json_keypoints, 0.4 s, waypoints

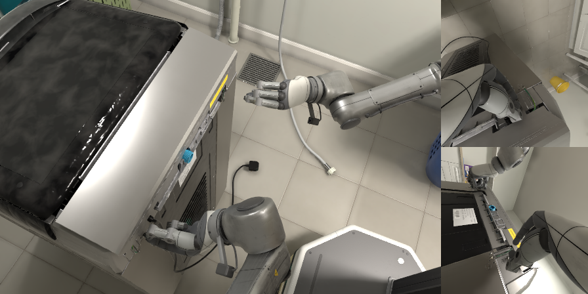R 574 -218 -10, 97 19 -17, -1 71 71, 5, tips 17 35 122, 18 66 124, 7 47 80, -11 43 71. L 638 166 -11, 97 24 -3, 5 -7 100, 0, tips 18 -41 123, 19 -60 124, 7 -49 68, -12 -47 60. Base. Camera 453 275 718, 16 -42 -89, -93 -38 2
{"right": {"points": [457.8, -240.8, 10.7, 573.9, -226.9, -19.0, 573.6, -209.2, -1.4], "thumb": [17.2, 35.4, 122.5], "index": [18.3, 65.9, 123.8], "middle": [7.2, 47.4, 79.7], "ring": [-11.0, 43.3, 70.8]}, "left": {"points": [521.5, 136.2, -7.7, 638.2, 164.8, -0.8, 637.3, 166.3, -20.7], "thumb": [18.0, -40.8, 122.6], "index": [19.3, -60.3, 123.9], "middle": [7.4, -49.0, 67.9], "ring": [-11.5, -46.9, 60.3]}, "base": [0.0, 0.0, 0.000]}

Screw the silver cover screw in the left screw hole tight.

{"right": {"points": [457.6, -241.0, 10.7, 573.7, -227.2, -19.1, 573.4, -209.1, -1.1], "thumb": [17.1, 35.3, 122.5], "index": [18.3, 64.8, 123.8], "middle": [7.1, 47.6, 79.5], "ring": [-11.0, 43.8, 70.1]}, "left": {"points": [515.9, 143.3, 11.9, 632.7, 171.4, 1.1, 630.8, 159.9, -21.0], "thumb": [17.1, -35.3, 122.6], "index": [18.3, -66.1, 123.9], "middle": [6.4, -46.7, 77.7], "ring": [-10.9, -43.6, 68.9]}, "base": [-0.1, -0.1, 0.000]}
